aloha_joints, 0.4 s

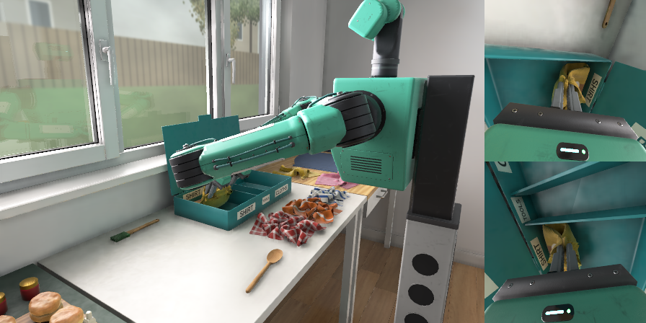R joints 86 20 -108 95 56 -64 -3, 646 -18 107, 45 5 -89, -89 0 -45, 6. L joints 69 35 -87 103 47 -73 -18, 642 119 106, 45 -5 -89, 89 0 45, 8. Torso joints 690. Base. Camera -171 1051 543, 56 -80 -24, -82 -57 0
[1.209, 0.613, -1.513, 1.793, 0.815, -1.273, -0.312, 0.07, 1.501, 0.342, -1.885, 1.664, 0.972, -1.126, -0.045, 0.06, 0.690, 0.000, 0.000, 0.000]

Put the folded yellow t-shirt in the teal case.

[1.173, 0.610, -1.525, 1.784, 0.861, -1.276, -0.319, 0.05, 1.467, 0.335, -1.901, 1.659, 1.024, -1.116, -0.056, 0.06, 0.689, 0.000, 0.000, -0.001]
